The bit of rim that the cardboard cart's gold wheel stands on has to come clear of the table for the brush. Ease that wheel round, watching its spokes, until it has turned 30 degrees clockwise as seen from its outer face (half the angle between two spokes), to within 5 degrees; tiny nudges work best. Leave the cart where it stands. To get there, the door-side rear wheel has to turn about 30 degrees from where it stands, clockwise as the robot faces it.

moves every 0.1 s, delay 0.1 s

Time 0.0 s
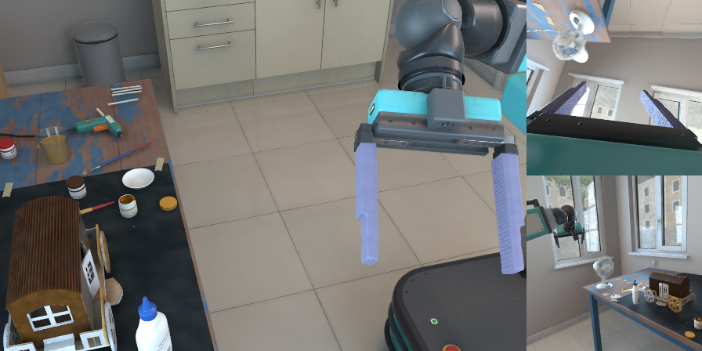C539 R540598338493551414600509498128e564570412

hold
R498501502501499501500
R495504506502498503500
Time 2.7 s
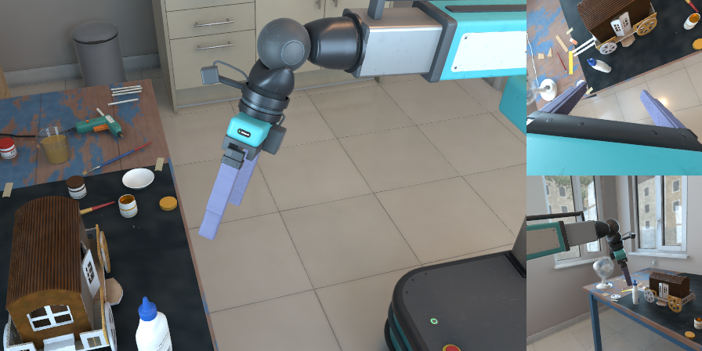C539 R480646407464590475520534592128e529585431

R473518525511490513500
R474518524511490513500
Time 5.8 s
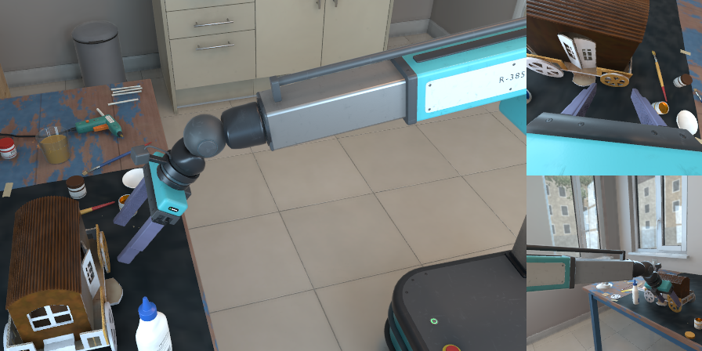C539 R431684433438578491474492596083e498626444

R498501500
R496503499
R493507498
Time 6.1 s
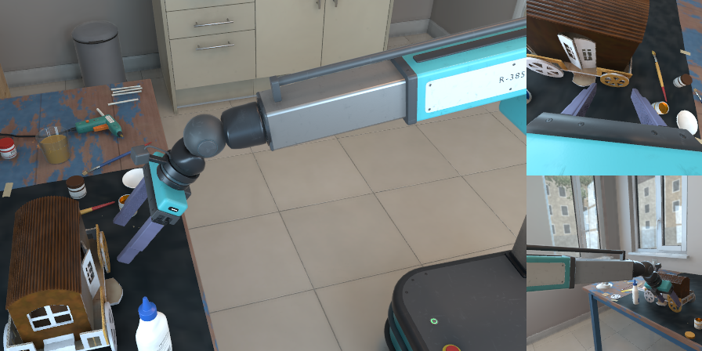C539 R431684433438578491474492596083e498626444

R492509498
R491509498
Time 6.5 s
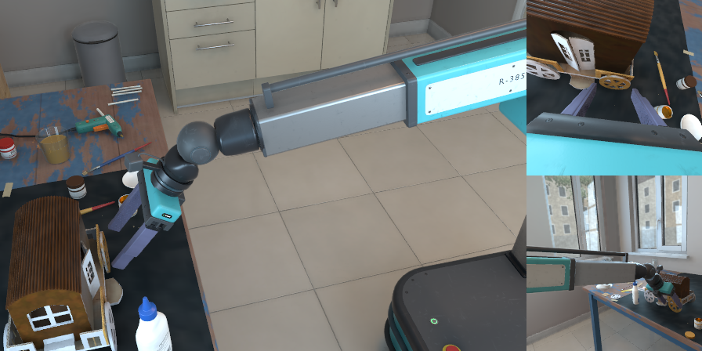C539 R427688432438578491474491596083e495629443

R495507499
R497504499
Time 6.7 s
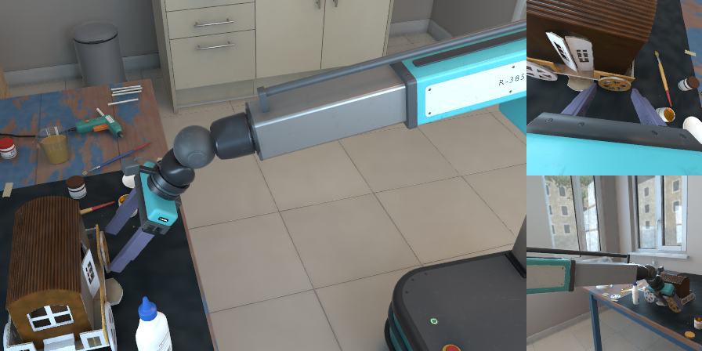C539 R426690432438578491474491596083e493630443

R498503500
R499501500500500500497
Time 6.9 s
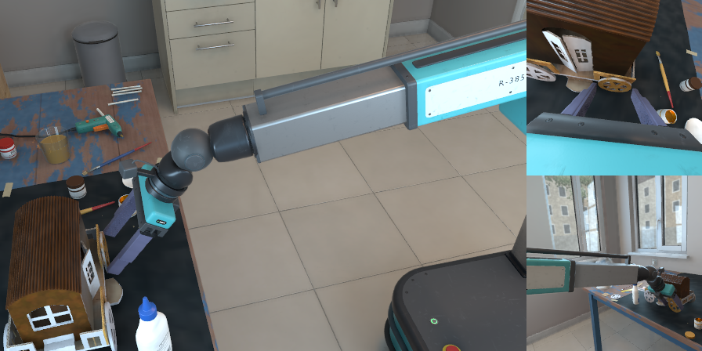C539 R425691432438578491474492596083e492631442

hold
hold
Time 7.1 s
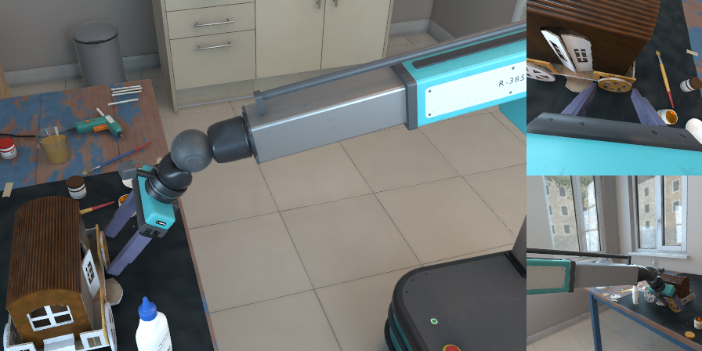C539 R425691432438578491474492596083e492632442

R500500500501500500496
hold
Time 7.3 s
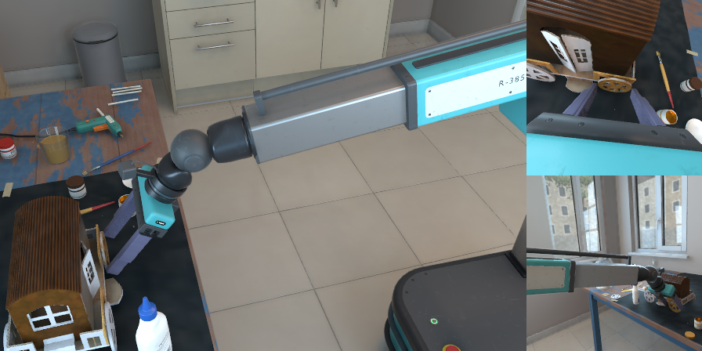C539 R425691432438578491474492596080e492632442

R500500500500500500497
hold
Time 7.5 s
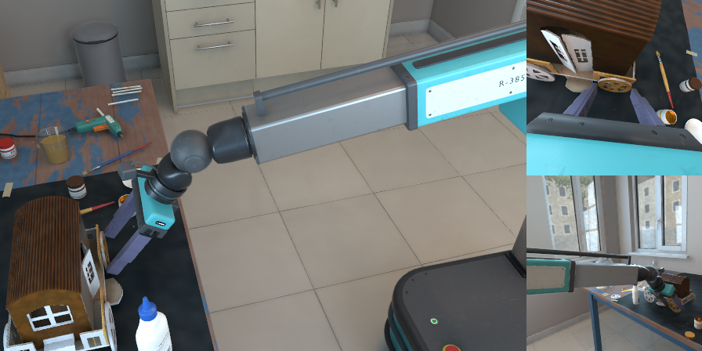C539 R425691432438578491474491596079e492632442

hold
hold
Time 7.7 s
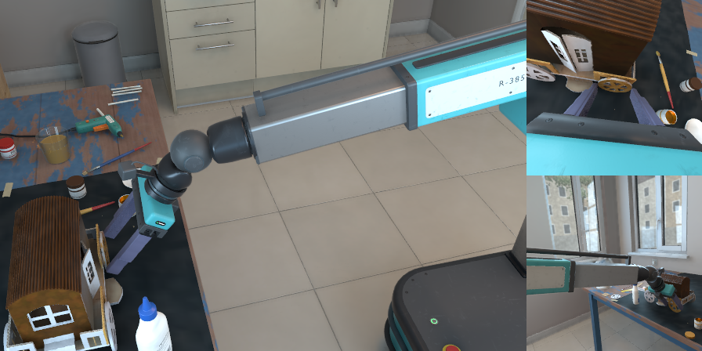C539 R425691432438578491474491596078e492632442

hold
R500500500498500499500
R500500500496500499500
R500499500494500498500
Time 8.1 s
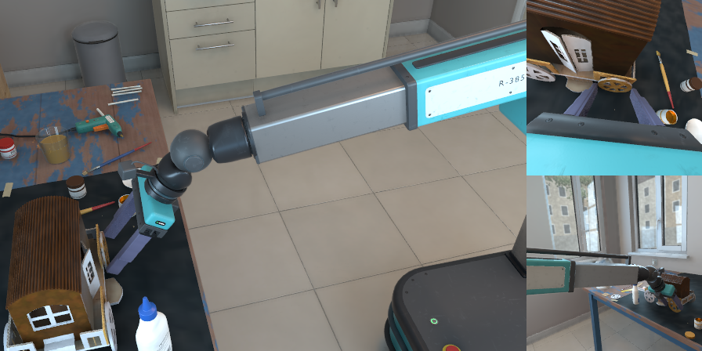C539 R425691432439578490474492596078e492632443

R500499499491500497500
R500499498489500497500
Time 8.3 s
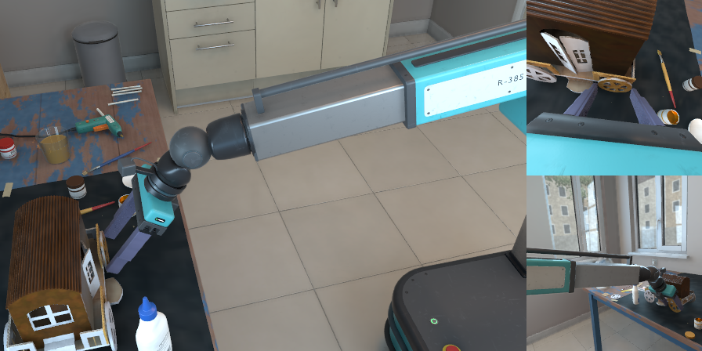C539 R425691432440579487474497597078e491631445

R500500499488500497500
R500500499488500496500
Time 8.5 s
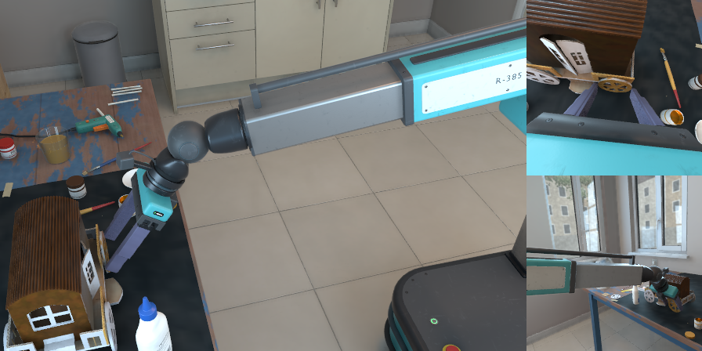C539 R425691431441579480474505597077e490631448

R501500499488500496500
R500500499488500496500
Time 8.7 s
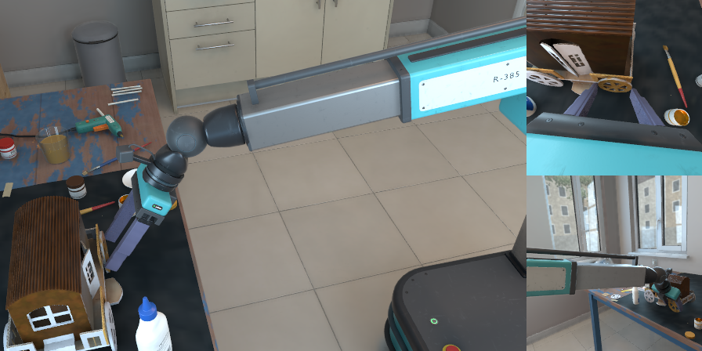C539 R425691431443578473475514596077e489632452

R500500499488500497500
R500500499488500497500
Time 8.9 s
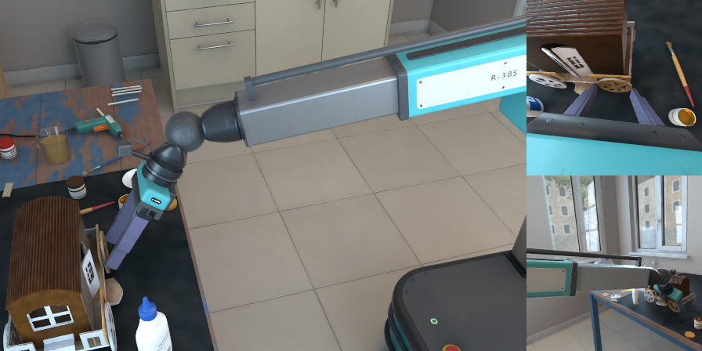C539 R425691431445577466475524594077e487632457

R500500500489500497500
R500500499492500497500
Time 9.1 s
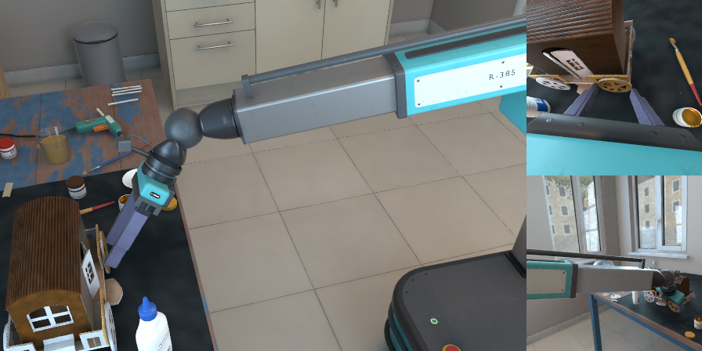C539 R425691431447574459476533591077e487634461

R500500500496500498500
R500500500498500499500
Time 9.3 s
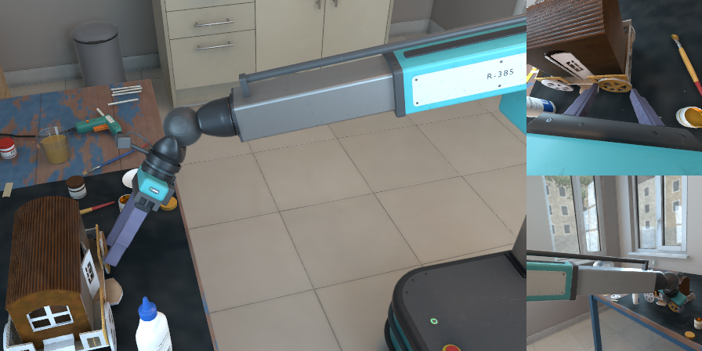C539 R425691431448572455476539589077e485635463

hold
hold
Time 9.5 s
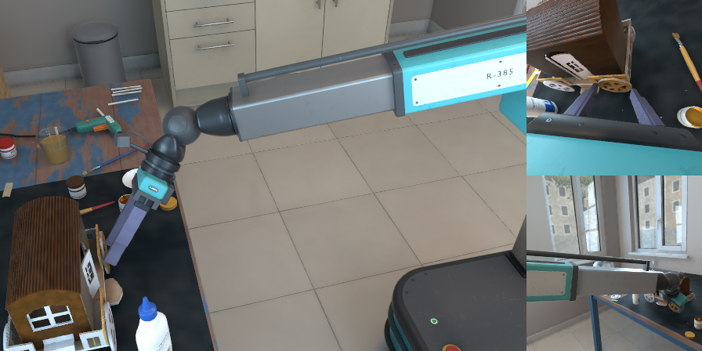C539 R425691431449572453477541588077e485635464

R501500500500500500504
hold
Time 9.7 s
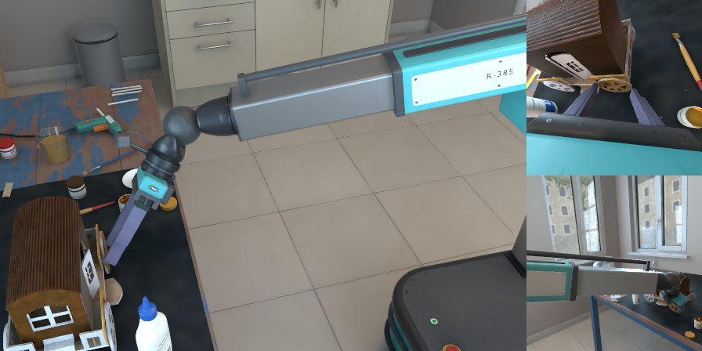C539 R425691431449572453477541588077e485635464

R500500500500500500510
R501499501
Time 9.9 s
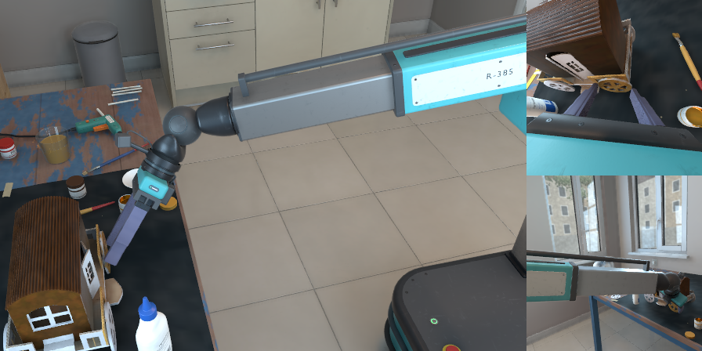C539 R425691431449572453477541588077e485635464

R503496503
R506491506
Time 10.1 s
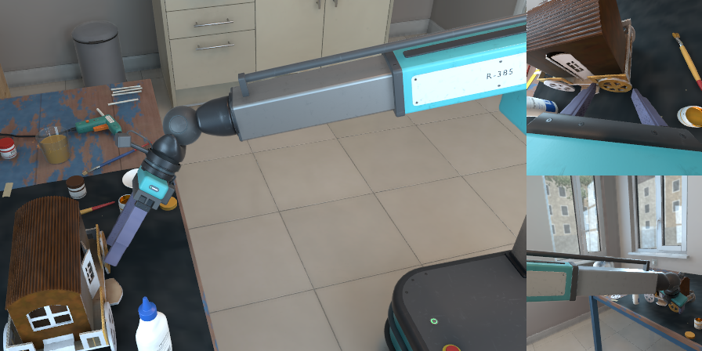C539 R425691431449572453477541588087e485635465

R509486509
R513481512
